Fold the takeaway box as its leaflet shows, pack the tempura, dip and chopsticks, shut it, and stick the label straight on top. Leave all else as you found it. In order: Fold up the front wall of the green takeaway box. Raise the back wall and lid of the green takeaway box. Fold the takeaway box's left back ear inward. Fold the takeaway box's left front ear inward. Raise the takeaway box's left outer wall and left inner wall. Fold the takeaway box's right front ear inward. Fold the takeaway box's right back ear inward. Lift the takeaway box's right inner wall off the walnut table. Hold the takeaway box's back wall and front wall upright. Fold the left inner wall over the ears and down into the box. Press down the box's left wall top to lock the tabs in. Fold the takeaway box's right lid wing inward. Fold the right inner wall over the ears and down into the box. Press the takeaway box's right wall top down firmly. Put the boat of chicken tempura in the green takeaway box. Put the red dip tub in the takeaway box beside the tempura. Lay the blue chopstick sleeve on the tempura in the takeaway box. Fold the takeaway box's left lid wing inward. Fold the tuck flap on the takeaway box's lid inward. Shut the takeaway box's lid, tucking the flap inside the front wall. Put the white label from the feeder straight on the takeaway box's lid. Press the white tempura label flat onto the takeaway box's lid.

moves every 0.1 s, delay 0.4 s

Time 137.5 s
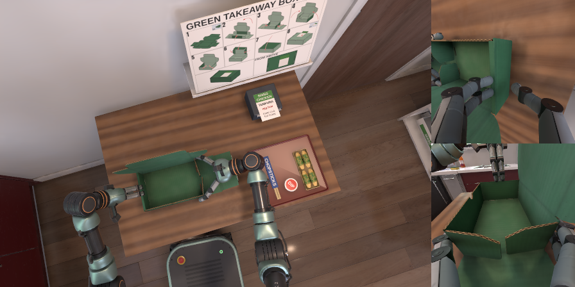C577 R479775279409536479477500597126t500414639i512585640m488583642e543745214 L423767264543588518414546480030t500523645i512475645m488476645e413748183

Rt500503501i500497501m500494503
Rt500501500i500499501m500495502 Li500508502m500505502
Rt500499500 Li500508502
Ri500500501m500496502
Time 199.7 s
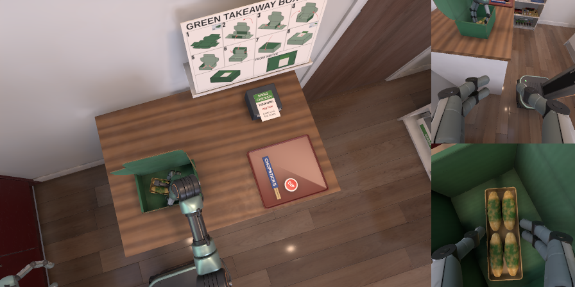C577 R454780270463593505515500599061t500460646i512536646m488540647e498735191 L364748196568569525536497407046t500532646i512469647m488469647e343735109

R500499499
hold
R500498499
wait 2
R501498499t500500499
R500492500
R501484500i500503501
R502470500
R505460498500498500500t500500501
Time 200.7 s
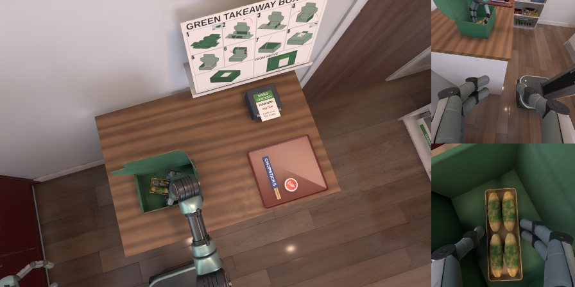C577 R453780270463593505515500599061t500459646i512536646m488540647e498735191 L364748196568569525536497407046t500532646i512469647m488469647e343735109

R512461494500494500500
R521468490500490500500
R532479487501485498500
R541487486502482497500
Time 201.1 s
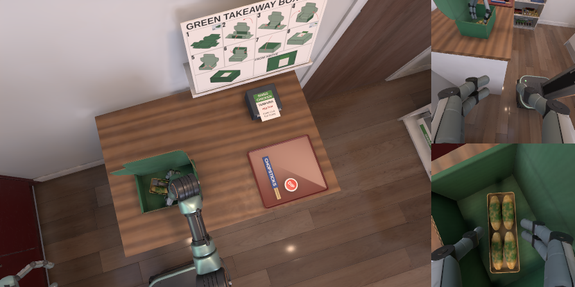C577 R454773270463593505515500599062t500459645i512538647m488540647e498734192 L364748196568569525536497407046t500532646i512469647m488469647e343735109

R546492487506482494500
R547495490510484491500
R548497492512486488500
R548499495512487487500
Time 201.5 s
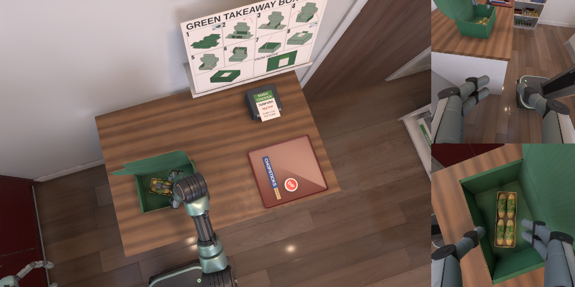C577 R462759266464593501500499600063t500459646i512539647m488540647e503733194 L364748196569569525536497407046t500532646i512469647m488469647e343735109

R548499497509487487500
R549499498506488488500
R549500500503489490500
R549500501501490491500
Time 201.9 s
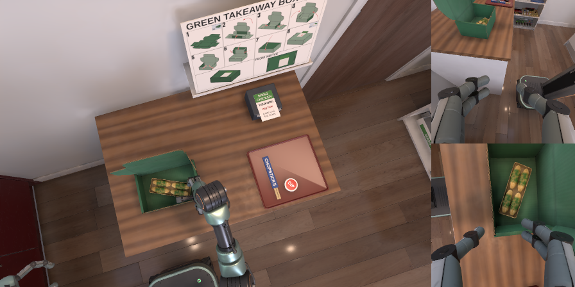C577 R483757262476597506475487596063t500459646i512539647m488540647e517736191 L364748196568569525536497407046t500532646i512469647m488469647e343735109

R550500501501490492500
R550500501501489493500
R549500501501490493500
R549500501501490493500
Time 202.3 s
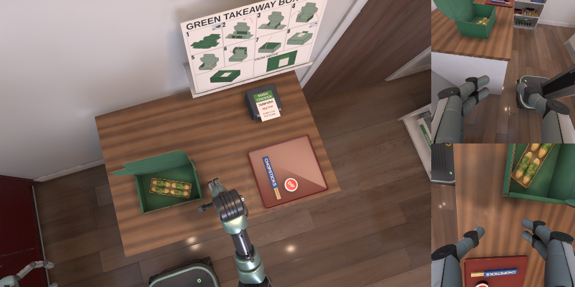C577 R504757262491599513455484588063t500459646i512539647m488540647e532736187 L364748196568569525536497407046t500532646i512469647m488469647e343735109

R549501501501490493500
R550500501502489493500
R550500501502490493500
R549500501501490493500
